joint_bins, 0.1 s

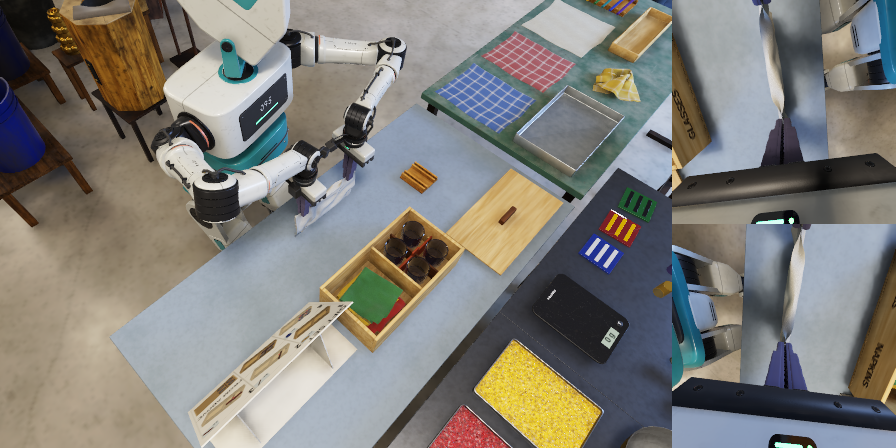R joints 118 25 -117 124 -72 64 11, 314 -79 118, -6 2 -100, 97 -23 -6, 2. L joints 88 35 -87 118 93 -93 -20, 355 111 117, -6 1 -100, -97 23 6, 2. Torso joints 368. Base. Camera 757 -686 1211, -26 48 -84, 85 53 4

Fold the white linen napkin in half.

125 128 126 124 127 127 124 0 126 126 126 123 126 129 125 4 128 128 128 128
